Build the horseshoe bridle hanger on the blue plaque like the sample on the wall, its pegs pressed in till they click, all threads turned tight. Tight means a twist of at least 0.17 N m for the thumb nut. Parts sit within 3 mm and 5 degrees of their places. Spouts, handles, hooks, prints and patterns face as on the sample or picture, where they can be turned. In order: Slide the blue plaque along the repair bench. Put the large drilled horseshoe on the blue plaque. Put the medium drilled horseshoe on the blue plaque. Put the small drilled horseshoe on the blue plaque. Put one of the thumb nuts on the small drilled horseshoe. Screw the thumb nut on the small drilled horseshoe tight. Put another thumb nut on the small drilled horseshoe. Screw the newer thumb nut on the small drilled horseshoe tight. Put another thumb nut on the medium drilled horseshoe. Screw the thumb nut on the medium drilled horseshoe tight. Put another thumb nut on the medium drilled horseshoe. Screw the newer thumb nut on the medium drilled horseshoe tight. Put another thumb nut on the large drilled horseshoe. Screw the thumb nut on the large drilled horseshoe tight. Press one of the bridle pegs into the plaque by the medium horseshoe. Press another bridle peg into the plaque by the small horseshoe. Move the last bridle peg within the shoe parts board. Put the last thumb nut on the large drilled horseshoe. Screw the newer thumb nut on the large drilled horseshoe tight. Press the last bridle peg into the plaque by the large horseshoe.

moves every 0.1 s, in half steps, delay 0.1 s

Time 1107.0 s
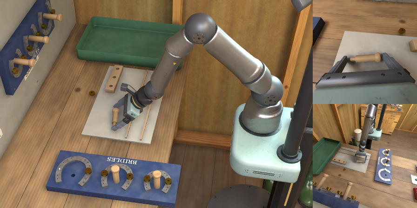C544 R457836583429570505501494600109e536714564

R500490500
R501476502500500500494e517486494
R496458507499498498500e527478493
R486450518499498496473e531474508
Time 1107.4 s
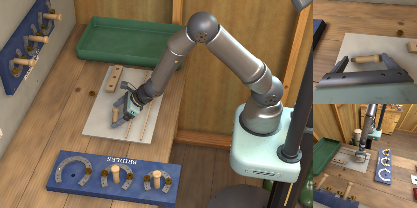C544 R456831584430571504500494600103e539711563

R471464541498496494500e517486549
R459486558497492490474e502502588
R460496560497492490500e497512590
R468498550498494492500e498516579
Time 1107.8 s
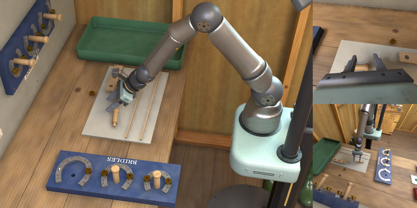C544 R449826595434575501496495600051e541710578

R469502541498494494492e501518582
R475502538498494494500e504520578
R479498532e503516551
R482498525501498498500e490512509
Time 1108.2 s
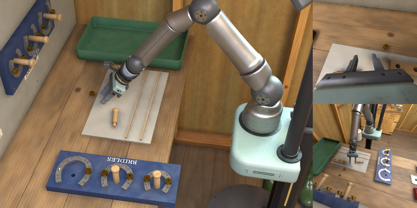C544 R443826604437578498492496600043e541714593

R483500523501496496500e480510480
R485502521499496496500e477512475
R483502523499498496500e478514481
R477500531499496496500e476518486
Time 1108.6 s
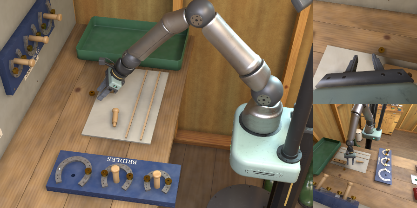C544 R438826609440580496489497599043e536717589

R464500551498494492500
R457506565497492490500
R460516560497492490500
R471522547498494494500
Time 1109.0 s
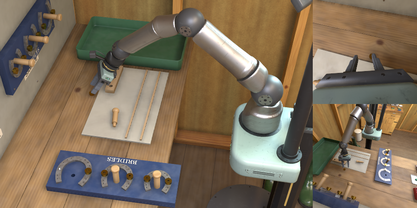C544 R430828622446584491483500599043e527727589

R483526523
R496522507500500500500
R500512500
R499506498
